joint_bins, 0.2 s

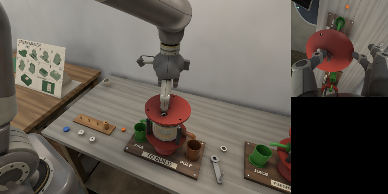R joints 5 12 -13 104 -18 76 -70, 528 -136 264, -1 1 -100, 87 49 0, 78, tips 0 -52 176, 30 95 176, 0 50 178, -30 95 176. Torso joints 703. Base. Camera 98 -404 658, 60 51 -61, 63 -77 -3

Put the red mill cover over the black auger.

128 129 128 130 129 125 129 105 128 128 128 128 128 128 128 128 128 128 128 128 128 128 128 128
